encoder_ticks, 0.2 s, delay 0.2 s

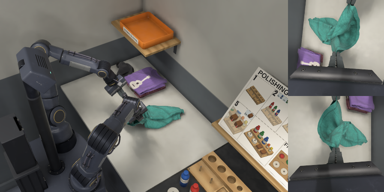R joints -16 9 12 113 -23 43 -54, 428 -66 159, 37 25 -90, 92 0 38, 2. L joints 21 10 47 112 -30 45 -48, 441 104 161, 38 -24 -89, -92 -10 -37, 2. Torso joints 400. Base. Camera -161 -943 1404, 40 57 -72, 83 -55 3
1862,2156,2184,3328,1786,2537,1431,2,2293,2166,2588,3323,1706,2564,1497,2,400,0,0,2048

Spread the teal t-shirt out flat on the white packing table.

1901,2096,2167,3263,1830,2609,1373,1,2311,2121,2600,3256,1770,2629,1429,1,400,0,0,2048
